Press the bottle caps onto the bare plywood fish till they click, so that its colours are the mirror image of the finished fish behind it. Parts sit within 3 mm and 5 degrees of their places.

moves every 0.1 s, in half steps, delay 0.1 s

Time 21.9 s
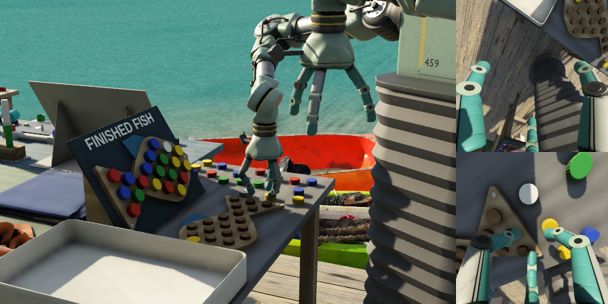C517 R521640623499600500600501508045t500470646i526515647m474515646e532543682 L539565512500600500442500581142t500582647i571459647m429459647e590513464

hold
hold
R502496500500498500500
hold
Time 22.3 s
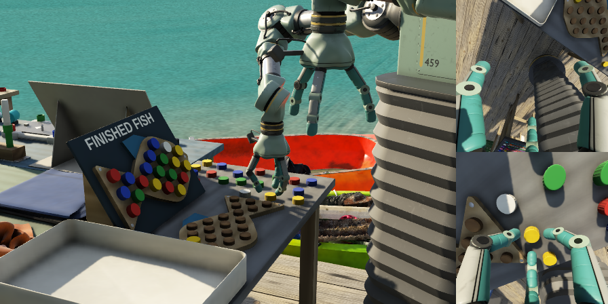C517 R523641627499600500600501508045t500470646i526515647m474515646e533541683 L539565511500600500442500581142t500582647i571459647m429459647e590513464

hold
R502514500t500503500i496498500m503498500
R500528502t500504500m504498500
R500528502500502500500t500504500i495497500m504498500
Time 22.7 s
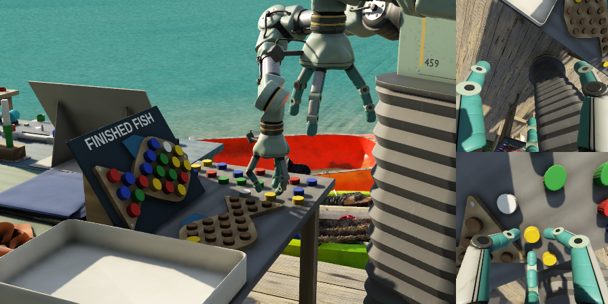C517 R523642627499600500600501509041t500471646i525514647m475514646e533543683 L539565511500600500442500581142t500582647i571459647m429459647e590513464

R500516502t500504500i495497500m504498500
Rt500504500i495497500m504498500
R504500500500500500500t500504500i495497500m504498500
Rt500504500i495497500m504498500
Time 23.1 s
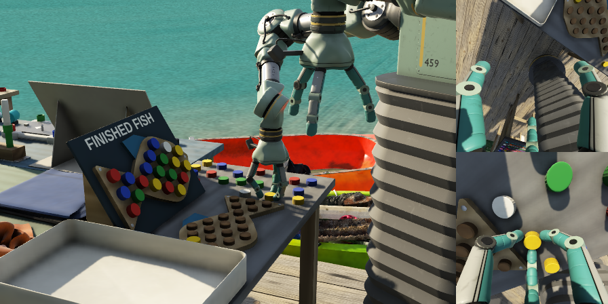C517 R523646627499600500600501508030t500476646i519511647m480512646e533544683 L539565511500600500442500581142t500582647i571459647m429459647e590513464

R504492500t500504500i495497500m504498500
R502472500t500504499i494496497m506496498
R499452494t500513494i482490489m517490490
R486450467t500521488i473484480m527484481
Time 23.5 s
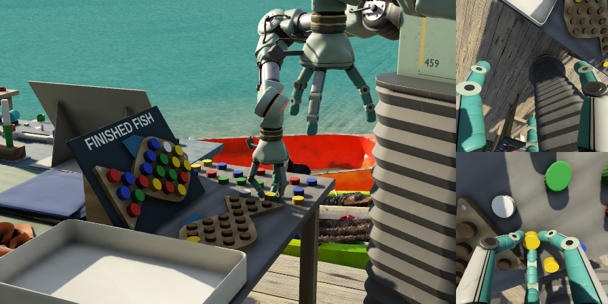C517 R523644627500600500600500508026t500478647i516510647m481511647e533542683 L539565511500600500442500581142t500582647i571459647m429459647e590513464

R472462435t500523487i472484479m529484480
R457478402500498500500i473484480
R447484385m528485481
R444488378500498500500
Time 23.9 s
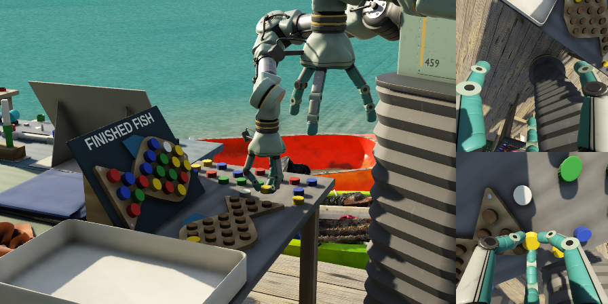C517 R518638616500600500600500509023t500480646i515509646m482510646e529551677 L539565511500600500442500581142t500582647i571459647m429459647e590513464

R444490376500498500500
R444492376
R444492376500498502500
R444492376
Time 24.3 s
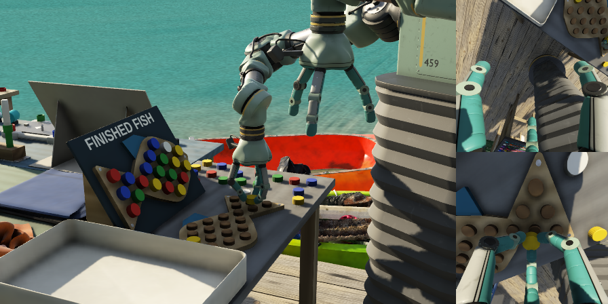C517 R507637595500600500600500510023t500480645i515509646m482510646e520563659 L538565511500600500442500581142t500582647i571459647m429459647e590513464

R446494377500498502500
R444496378
R444498378500498500500
R444498376
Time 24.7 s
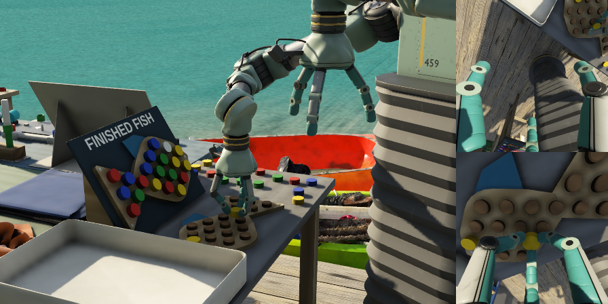C517 R497636573500600500599500511023t500480645i515509646m482510646e513569638 L539565511500600500442500581142t500582647i571459647m429459647e590513464

R446500379
R454502395498498502500i474483481m529486481
R462504418
R480504452
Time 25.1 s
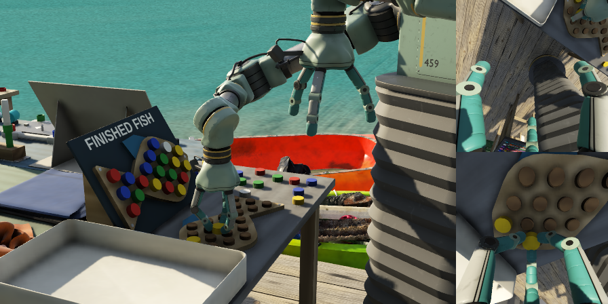C517 R487637551500600500599500512023t500480645i515509646m482510646e510570618 L539565511500600500442500581142t500582647i571459647m429459647e590513464

R492500479
hold
hold
hold
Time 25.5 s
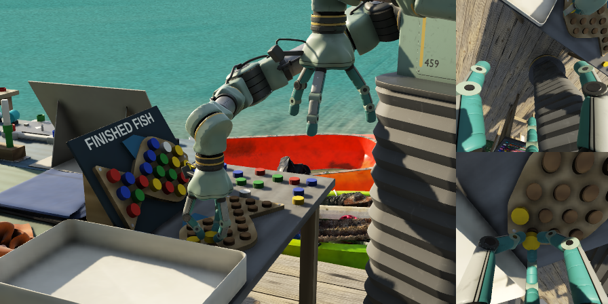C517 R486637549500600500599500512023t500480645i515509646m482510646e510570615 L539565511500600500442500581142t500582647i571459647m429459647e590513464

R506510501e499498494
R506524503e499498494
R506534503e501502490
R504536502e507512487
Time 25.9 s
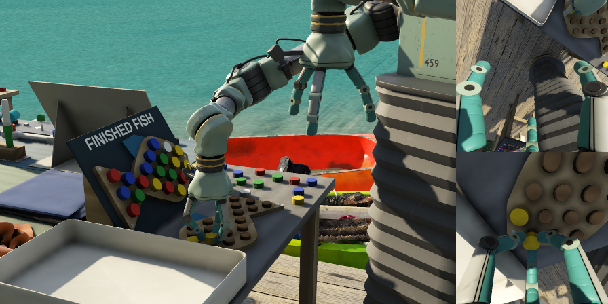C517 R486640549500600500599500512023t500480645i515509646m482510646e510569615 L539565511500600500442500581142t500582647i571459647m429459647e590513464

R504538500
R504536500
R504536502
Rt500520489i471484480m526483482
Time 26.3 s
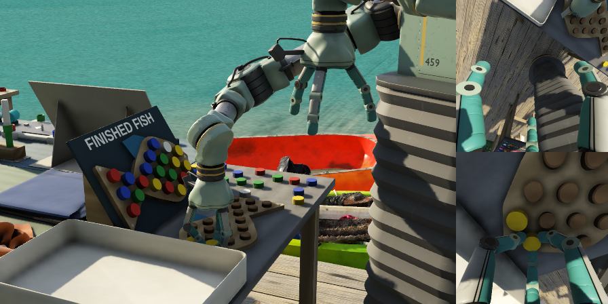C517 R486644549499600499599501512023t500481645i517509645m484511645e511571614 L539565512500600500442500581142t500582647i571459647m429459647e590513464

hold
hold
hold
R504512504t500516493i478487488m520487489
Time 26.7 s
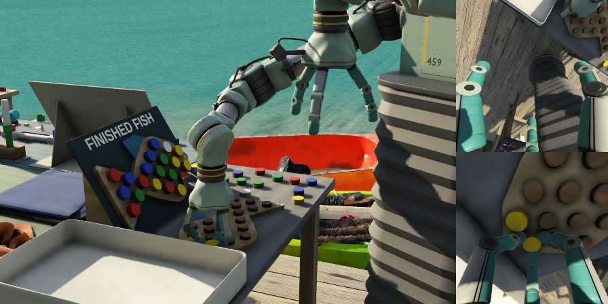C517 R486644549499600499599501512023t500481644i517509644m484511644e511571614 L539565511500600500442500581142t500582647i571459647m429459647e590513464

R504496504t500505498i492495497m507495497
R504492504t500499500i500500501m500500501
R504492502t500498500i501501500m499501500
R504492502t500497500i502501500m498501500
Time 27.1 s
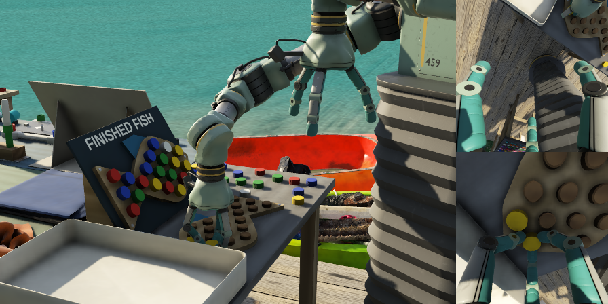C517 R486643549500600500599500512026t500479645i518510646m482512645e510570614 L538566511500600500442500581142t500582647i571459647m429459647e590513464

R504486502t500496500i503501499m497501499
R504468502t500494500i507504500m494503500
R505452506t500495501i506504501m494503501
R512454533t500496501i505503501
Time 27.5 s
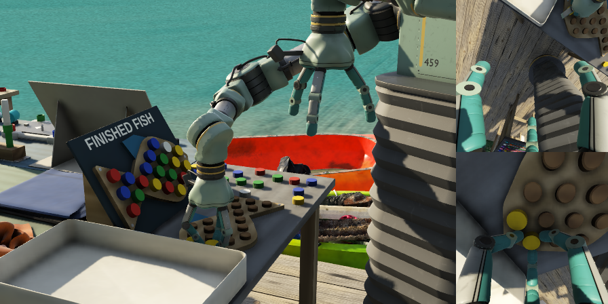C517 R486641549499600499599501512037t500473645i523513645m478514645e509568616 L539565511500600500442500581142t500582647i571459647m429459647e590513464

R520472570
R530488605502502500500t500498501
R534496623i501501501
R537498631
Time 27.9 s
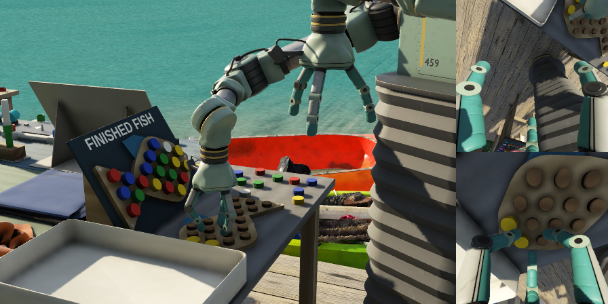C517 R489636561499600500599501512043t500470646i526515646m475515646e510565631 L539565511500600500442500581142t500582647i571459647m429459647e590513464

R535500633
R535502633500502500500
R535502631
R537504631
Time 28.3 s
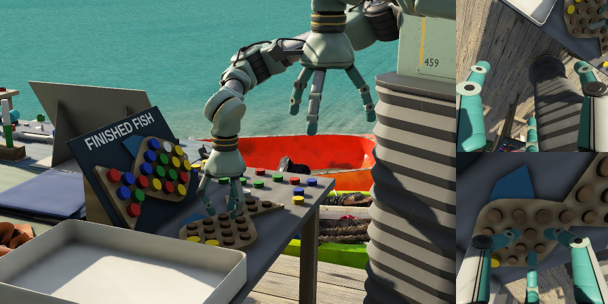C517 R495637584499600500599501511045t500469647i527515647m475515646e516561653 L539565512500600500442500581142t500582647i571459647m429459647e590513464

R535504631500502498500
R535504633
R535506633
R537506631502502500500
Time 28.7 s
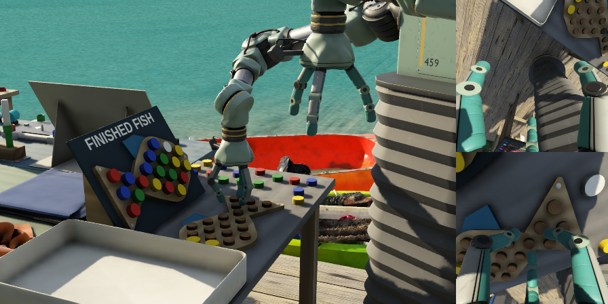C517 R500638607500600500600500510045t500469647i526515647m475515646e524552671 L539565511500600500442500581142t500582647i571459647m429459647e590513464

R535508627
R531510611
R524510590
R516506553
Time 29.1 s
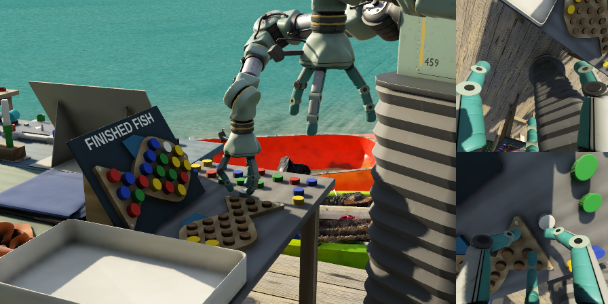C517 R506640628500600500600500509045t500469647i526515647m475515646e532541682 L539565512500600500442500581142t500582647i571459647m429459647e590513464

hold
hold
hold
R504496500
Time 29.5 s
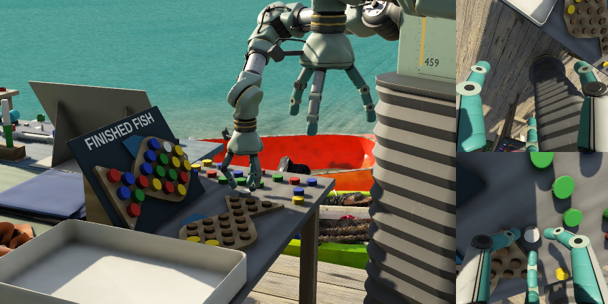C517 R507641633500600500600500509045t500469647i526515647m475515646e533539683 L539565511500600500442500581142t500582647i571459647m429459647e590513464

hold
R504506502t500505500i495497500m503498501
R502524502
R500532500498500500500t500505500i495497500m504497500
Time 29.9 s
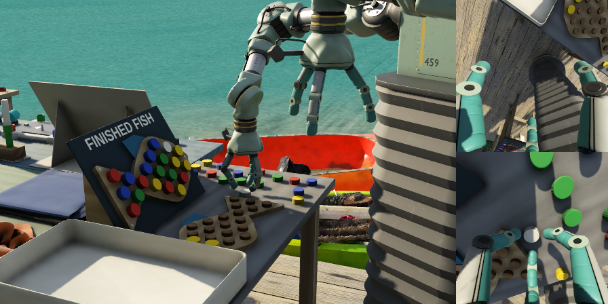C517 R507643633500600500600500509037t500474647i523513647m477514647e532540683 L539565511500600500442500581142t500582647i571459647m429459647e590513464

R500524500t500505500i495497500m505497500
Rt500505500i495497500m505497500
R502500500t500505500i495497500m504497500
Rt500505500i495497500m505497500
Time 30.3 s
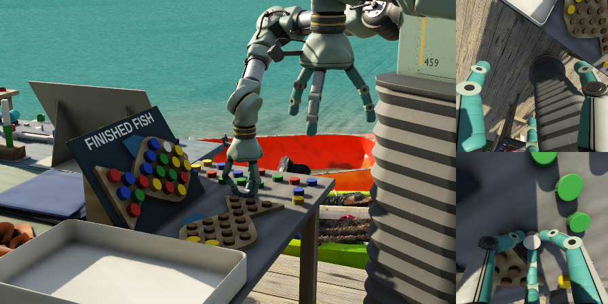C517 R506646633500600500600500509027t500479647i518511647m481511647e532542682 L539565511500600500442500581142t500582647i571459647m429459647e590513464

Rt500504498i494496497m506496497
R504484500t500513493i483490490m518490490
R504462500t500522488i473484481m527484481
R494448483t500524487i471483479m529483480
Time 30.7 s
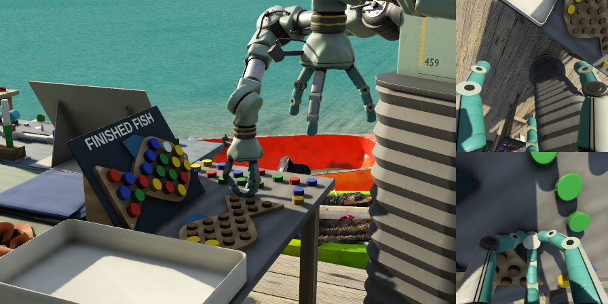C517 R507644633500600500600500509023t500480646i517509646m483510646e532541683 L539565511500600500442500581142t500582647i571459647m429459647e590513464

R480454452
R464470415500498500500i471484480
R451480391
R446486379500496500500
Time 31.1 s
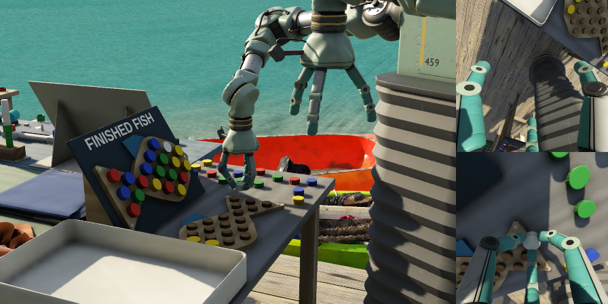C517 R500637619500600499600500510023t500480646i516509646m483510646e529545678 L539565511500600500442500581142t500582647i571459647m429459647e590513464

R443488374
R443490374500496502500
R443492374500496502500
R446494375500496502500
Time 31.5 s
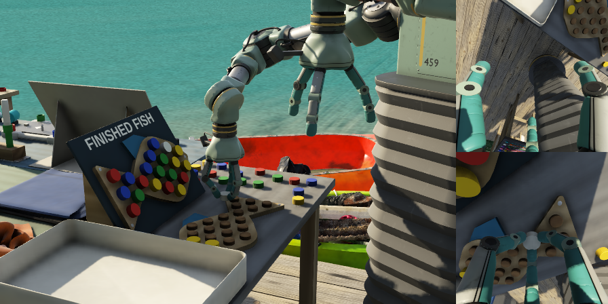C517 R491636600500600500599500512023t500480646i516509646m483510646e520558662 L538565511500600500442500581142t500582647i571459647m429459647e590513464

R446496375500496502500
R446496375500496502500
R446498375500496500500
R449502385
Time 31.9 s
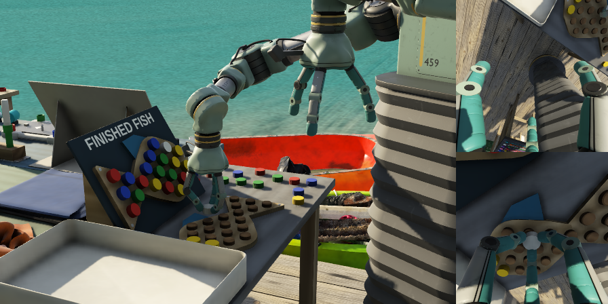C517 R481636579500600500599500514023t500480646i516509646m483510646e512564641 L539565511500600500442500581142t500582647i571459647m429459647e590513464

R459504402500498500500
R472504433500498502500
R488502465
hold
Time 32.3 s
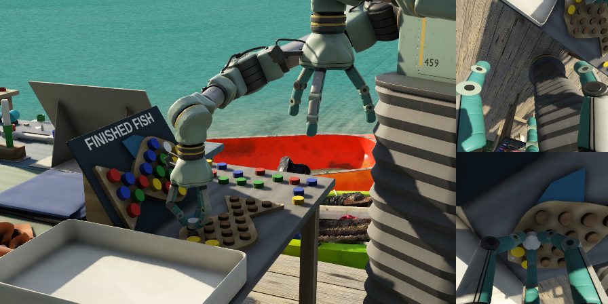C517 R475638565500600500599500515023t500480646i516509646m483510646e509565626 L539565511500600500442500581142t500582647i571459647m429459647e590513464

R502496500
hold
hold
hold
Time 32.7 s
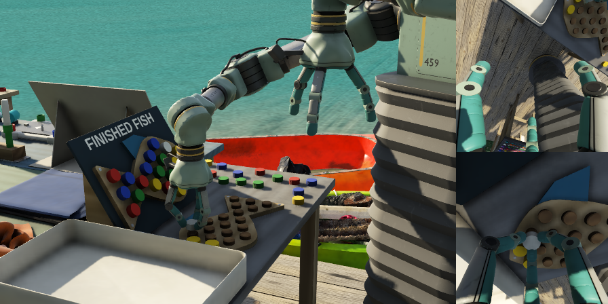C517 R475638565500600500599500515023t500480646i516509646m483510646e509565626 L539565512500600500442500581142t500582647i571459647m429459647e590513464

hold
R502496498
hold
hold
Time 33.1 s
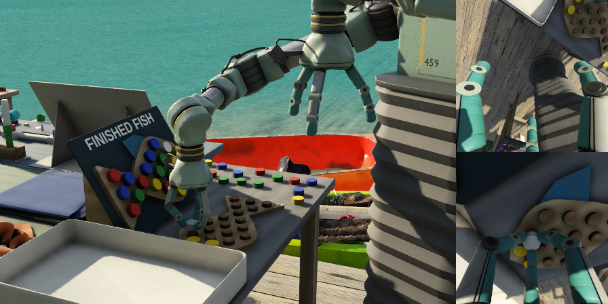C517 R475637565500600500599500515023t500480646i516509646m483510646e509565626 L539565511500600500442500581142t500582647i571459647m429459647e590513464

hold
R504510500
R504522500
R506534501
R504536500
